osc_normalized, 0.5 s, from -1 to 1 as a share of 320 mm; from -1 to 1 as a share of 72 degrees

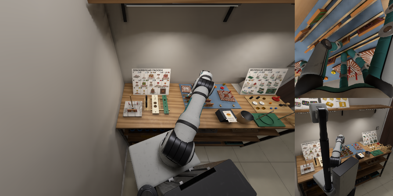R 478 -590 946, -10 -6 -99, 93 -35 -7, 21, tips 0 -19 147, 113 -36 129, 11 15 147, -10 14 146, -111 -36 131. Base. Camera 13 157 1761, 58 -22 -79, -35 -94 0

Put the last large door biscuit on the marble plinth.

[-0.001, 0.001, -0.097, 0.000, 0.000, 0.003, 0.74, 0.000, 0.000, 0.000, 0.000, 0.000, 0.000, 0.000, 0.000, 0.000, 0.000, 0.000, 0.000, 0.000, 0.000, 0.000, 0.000, 0.000, 0.000]
